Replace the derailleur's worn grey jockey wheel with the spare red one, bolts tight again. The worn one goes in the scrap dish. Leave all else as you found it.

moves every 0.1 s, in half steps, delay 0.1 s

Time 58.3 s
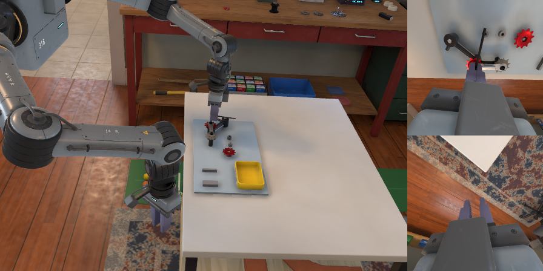C536 R486716444500600500574500433022e427621411 L525721586500600500497500400003e470628627

L499494506
L500490500500504500500
L500490496500560500500e513470497
L500496491500600500500e514462494
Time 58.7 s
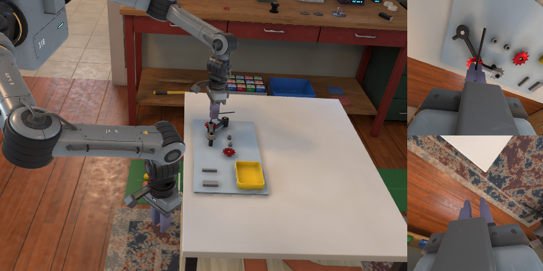C536 R486716444500600500574500433022e427621411 L525719586500600500512500401003e470627628

L498498490500614500500
L497500489500616500500
L494500490500618500500
L493500492500618500500
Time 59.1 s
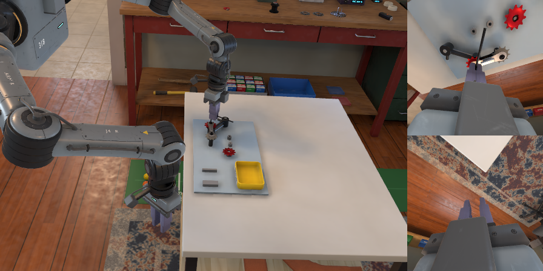C536 R486716444500600500574500433022e427621411 L524719584500600500432500427003e472621627

L492500494500618500500e504474500
L492500498500616500500e504470502
L491500500500616500500e504472502
L490500502500618500500e504472502
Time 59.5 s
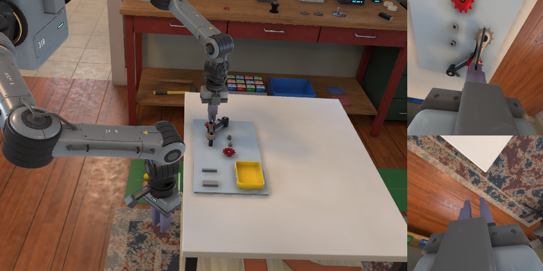C536 R486716444500600500574500433022e427621411 L522719583500600500400500507003e474616627

L490500502500618500500e500478504
L491498504500616500500
L494500508500616500500
L495500509500618500500
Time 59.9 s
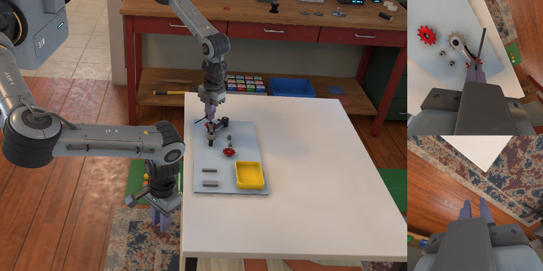C536 R486716444500600500574500433022e427621411 L520719584500600500434500575003e474612627

L497500510500618500500
L498500508500618500500e505468491
L502500510500616500500e507466486
L503498511500616500500e505472489
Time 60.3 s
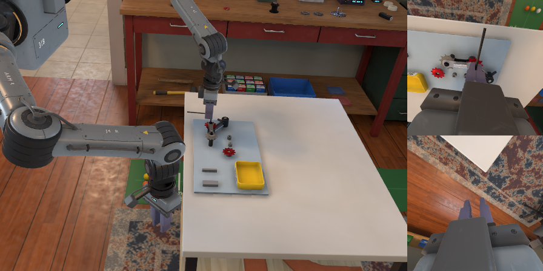C536 R486716444500600500574500433022e427621411 L520719586500600500527500596003e475604625

L504498509500616500500e505486496
L505500507500614500500e502500501
L509500505500612500500e499508502
L509500505500610500500e502508501
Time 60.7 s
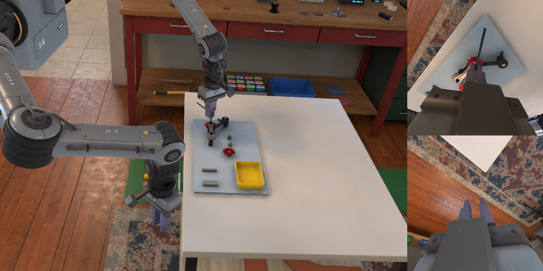C536 R486716444500600500574500433022e427621411 L521719588500600500591500542003e475603625

L510500503500610500500e503500495
L509500500500612500500e503502495
L505500498500580500500e504506497
L503502499500532500500
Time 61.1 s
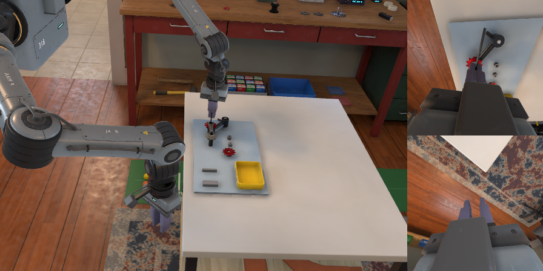C536 R486716444500600500574500433022e427621411 L523719588500600500595500469003e476604624

L500502500500506500500
hold
L500502500
L500504500500496500500
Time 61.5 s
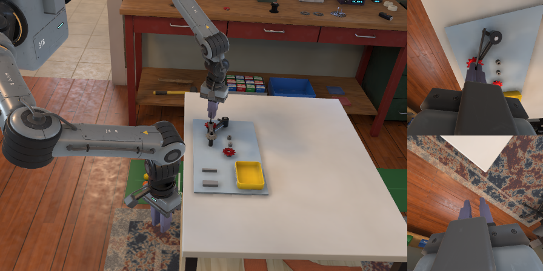C536 R486716444500600500574500433022e427621411 L523719588500600500594500466003e476604624

L500506500500488500500
L500506500500478500500
L498508499500480500500
hold
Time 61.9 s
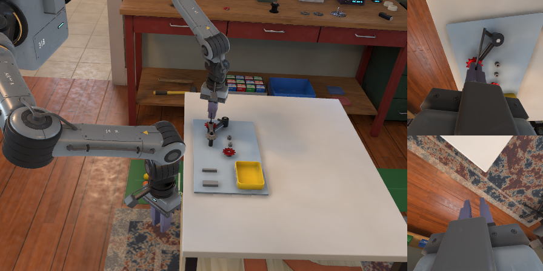C536 R486716444500600500574500433022e427621411 L523720588500600500597500477003e476605624

L500502500500498500500
hold
L500502500500498500500
L497502501500464500500
L493502501500418500500
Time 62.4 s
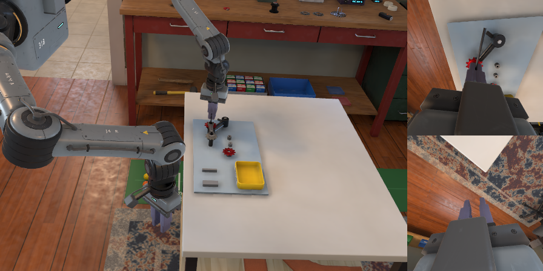C536 R486716444500600500574500433022e427621411 L523721588500600500598500482003e475607625

L489502499500390500500
L490502497500382500500
L491502495500382500500
L492500494500382500500
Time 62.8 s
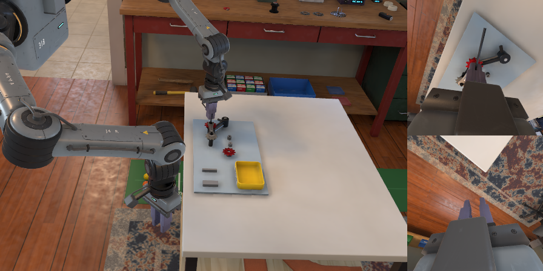C536 R486716444500600500574500433022e427621411 L521721588500600500587500550003e474611628

L494502490500382500500
L496502491500382500500
L498502490499384502500
L501500489497382501500e496522498
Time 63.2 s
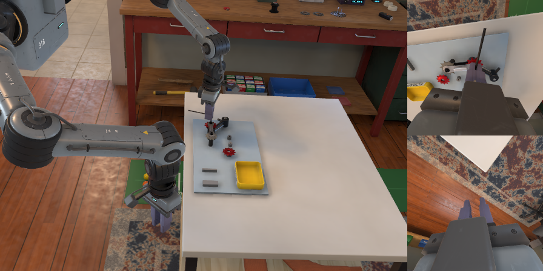C536 R486716444500600500574500433022e427621411 L520721586500600501516499599003e472617630

L503500490500382500500e495520497
L505500491500384500500e496522494
L506500492500384500500e496522494
L507500495500384500500
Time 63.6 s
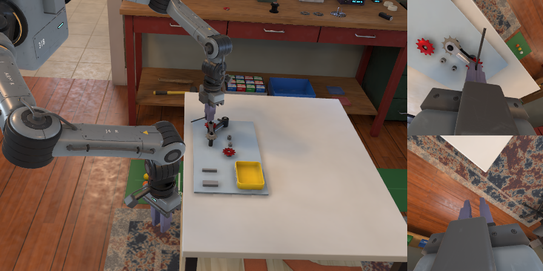C536 R486716444500600500574500433022e427621411 L521721584500600500426500567003e471624629

L509500496500382500500
L510500498498382499500
L511502501498384499500e500506496
L510502503500384500500e501500494
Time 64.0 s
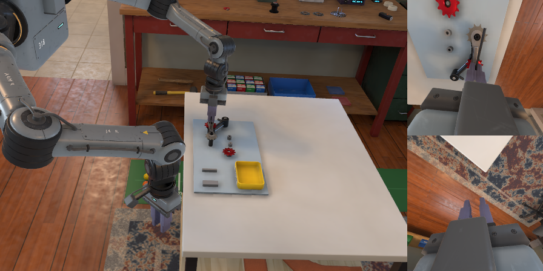C536 R486716444500600500574500433022e427621411 L523721583500600500401500485003e470627627

L509502505500384500500e503498495
L508502506500384500500e498504499
L504502509500382500500e499502502
L504502509501382498500e498504504
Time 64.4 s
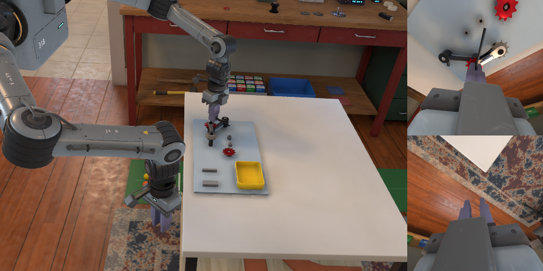C536 R486716444500600500574500433022e427621411 L524721584500600500439500421003e471627627

L502502510500384500500e497500505
L499500511500386500500e496504507
L499496506500426500500
L499490502500486500500
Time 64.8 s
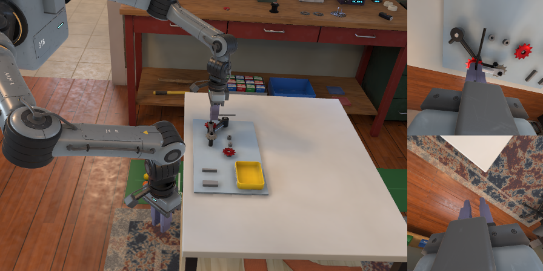C536 R487716444500600500574500433022e427621411 L525721586500600500522500402003e470628628

L500488496500546500500
L501494494502590501500
L498500490500612500500
L497500489500616500500e509476496
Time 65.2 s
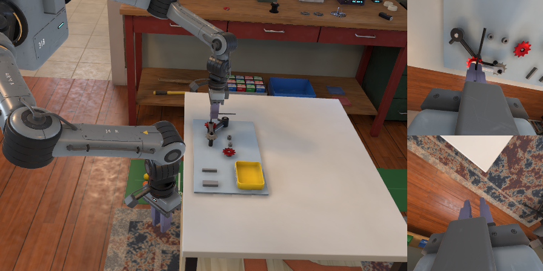C536 R486716444500600500574500433022e427621411 L525719586500600500487500401003e471625628

L496500491500616500500e509474496
L495500493500618500500e505478498
L492500494500618500500e505478498
L491500495500618500500e504474500
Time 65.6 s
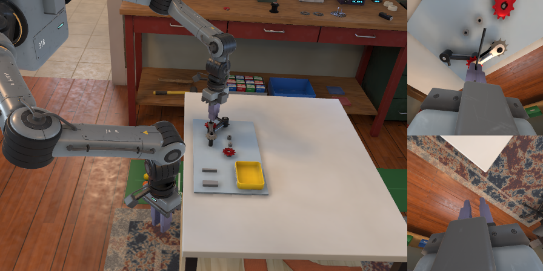C536 R487716444500600500574500433022e427621411 L524719584500600500415500448003e473620627

L492500498500618500500e504474502
L491500500500616500500e504474502
L490498502500616500500
L491498504500618500500
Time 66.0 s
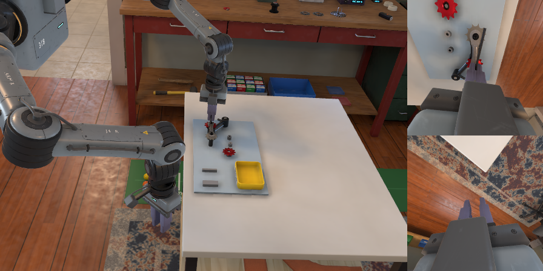C536 R486716444500600500574500433022e427621411 L522719583500600500403500522003e473616627

L492500507500618500500
L494500508500616500500
L496500507500616500500
L499500511500618500500
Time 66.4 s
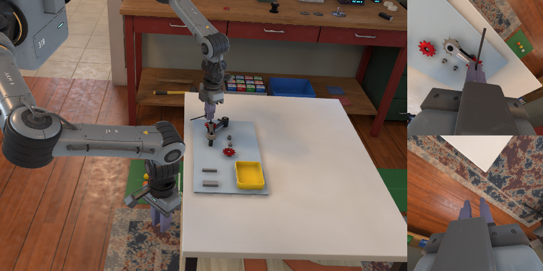C536 R486716444500600500574500433022e427621411 L520719585500600500466500594003e474609627

L500500509500618500500
L502500510500616500500
L504500509500616500500
L507498508500614500500e505482491
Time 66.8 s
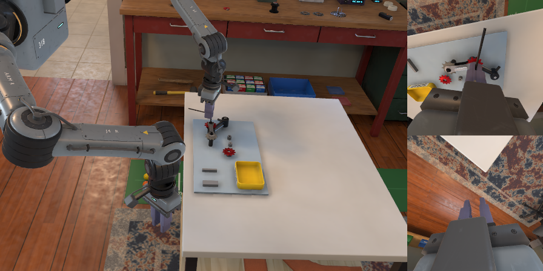C536 R486716444500600500574500433022e427621411 L520719587500600500542500591003e475605626

L508498506500612500500e504496497
L506500505500612500500e502502501
L510500503500612500500e501506498
L511500501500612500500e497506496
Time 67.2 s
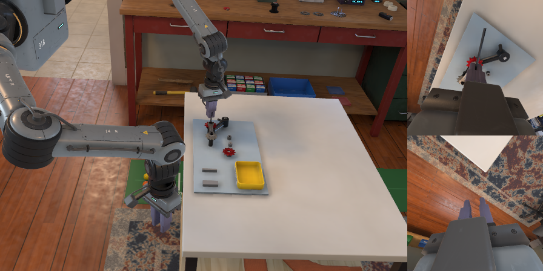C536 R486716444500600500574500433022e427621411 L522719588500600500598500517003e475603624

L507500499500590500500e502504496
L503502499500546500500
hold
Le497508505
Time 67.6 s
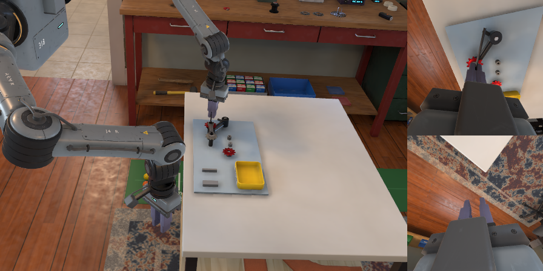C536 R486716444500600500574500433022e427621411 L523719588500600500594500467003e476604624

L500502500
L500506500500496500500
L500506500500490500500
L498506499500480500500
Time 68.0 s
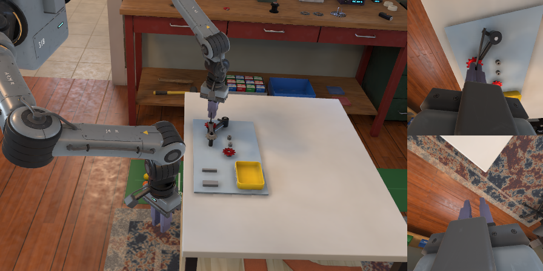C536 R486716444500600500574500433022e427621411 L523720588500600500595500468003e475606624

L497506501500480500500
L499502502500488500500
hold
hold
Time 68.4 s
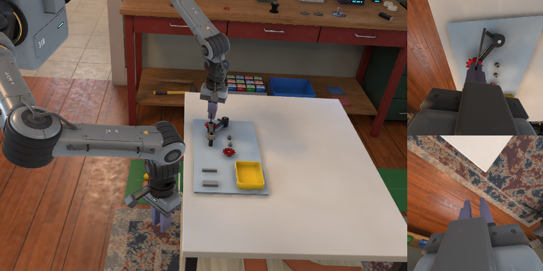C536 R486716444500600500574500433022e427621411 L523721588500600500598500479003e475607625

L496502500500452500500
L491502500500402500500
L490502497500384500500
L491500495500382500500
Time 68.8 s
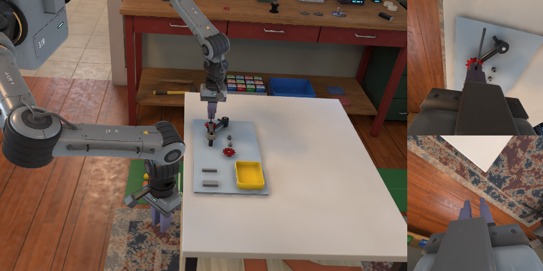C536 R486716444500600500574500433022e427621411 L522721588500600500597500525003e474611628

L492502494500382500500
L493502492499384502500
L496502491499384502500
L496502491500384500500
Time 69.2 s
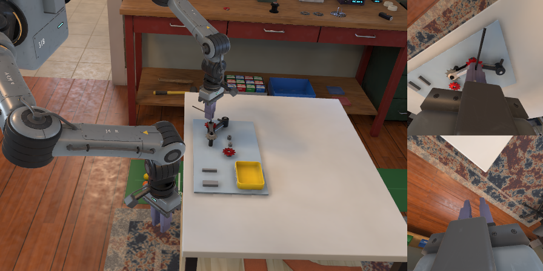C536 R486716444500600500574500433022e427621411 L520720587500600500542500591003e472617630

L498502490500384500500
L501502489498382499500
L503502490500382500500
L505500491500384500500
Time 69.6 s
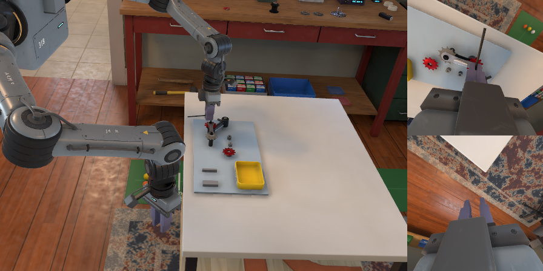C536 R486716444500600500574500433022e427621411 L520720585500600500456500590003e471623630

L508500493500384500500
L509500496498382499500e499516493
L508500497498382499500e500510496
L509502500500384500500e501504494
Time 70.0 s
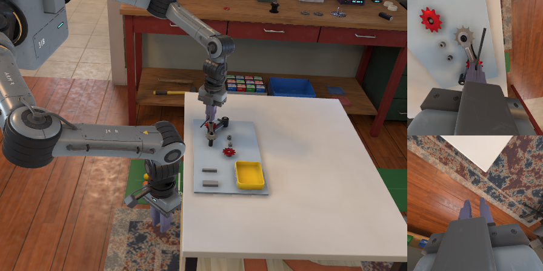C536 R486716444500600500574500433022e427621411 L522720583500600500403500523003e470627628

L510502503500384500500e501502494
L509502505500382500500e500502496
L508502506500382500500e502500496
L507502508500384500500e501500498
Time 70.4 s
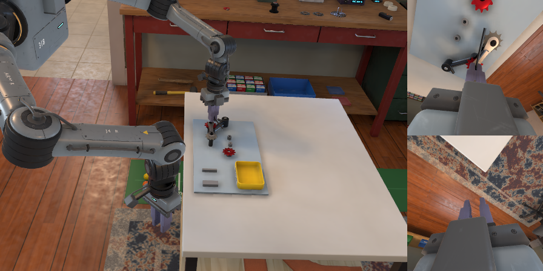C536 R486716444500600500574500433022e427621411 L524720584500600499421500439003e471627627

L504502509500384500500e499502502
L502502510500384500500e497504505
L502502510502384501500e494510504
L500500509502392501500e492516503
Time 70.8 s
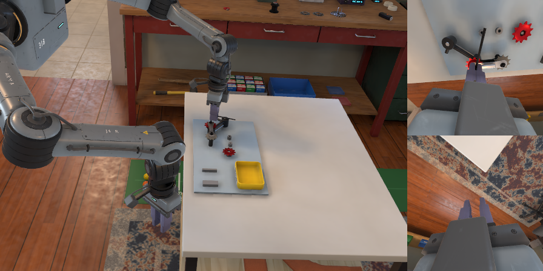C536 R487716444500600500574500433022e427621411 L525720586500600499496499400003e470628627

L499494506e495506504
L500490500501504498500e502488505
L500490496500562500500e512468499
L500496491500600500500e511470497
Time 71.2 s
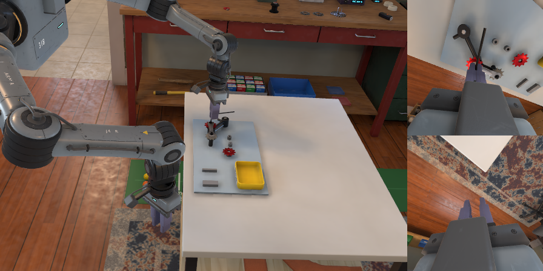C536 R486716444500600500574500433022e427621411 L525719586500600500522500402003e471626628

L499498488500614500500e510476494
L497500489500616500500e507480495
L496498491500618500500e507476495
L492500494500618500500e509476496
